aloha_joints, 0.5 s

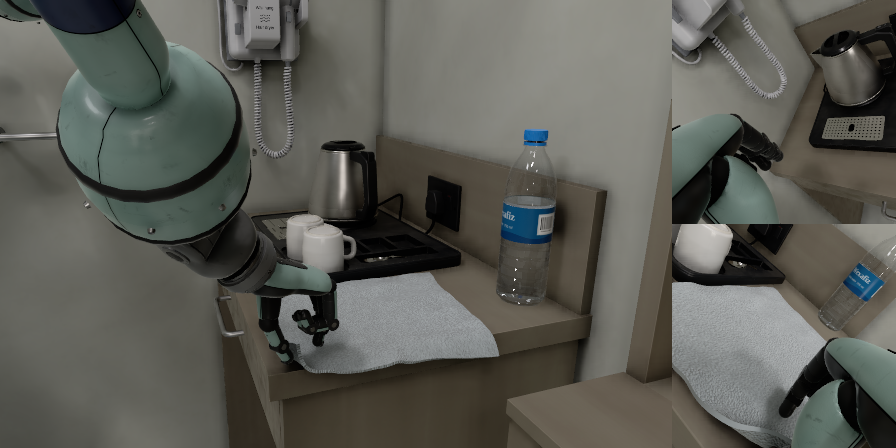R joints 73 110 -124 130 -8 -39 105, 293 -506 827, 13 -4 -99, 90 -42 13, 17, tips 15 24 124, 15 70 125, 6 43 74, -10 40 65. L joints 101 8 -87 106 -116 96 -84, 483 -84 1092, 0 0 -100, -100 0 0, 96, tips 15 12 123, 21 -106 124, 4 -106 125, -13 -107 122. Torso joints 424. Camera -191 -787 1135, 86 42 -27, 44 -90 0
[1.759, 0.141, -1.521, 1.857, -2.026, 1.681, -1.462, 1.00, 0.015, 0.012, 0.123, 0.021, -0.106, 0.124, 0.004, -0.106, 0.125, -0.013, -0.107, 0.122, 1.273, 1.925, -2.161, 2.271, -0.138, -0.685, 1.825, 0.18, 0.015, 0.024, 0.124, 0.015, 0.070, 0.125, 0.006, 0.043, 0.074, -0.010, 0.040, 0.065, 0.424]

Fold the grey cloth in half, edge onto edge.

[1.759, 0.142, -1.521, 1.859, -2.026, 1.681, -1.461, 1.00, 0.015, 0.012, 0.123, 0.021, -0.106, 0.124, 0.004, -0.106, 0.125, -0.013, -0.107, 0.122, 1.242, 1.968, -2.082, 2.312, -0.060, -0.679, 1.754, 0.19, 0.015, 0.023, 0.124, 0.015, 0.070, 0.125, 0.006, 0.043, 0.073, -0.010, 0.040, 0.066, 0.424]
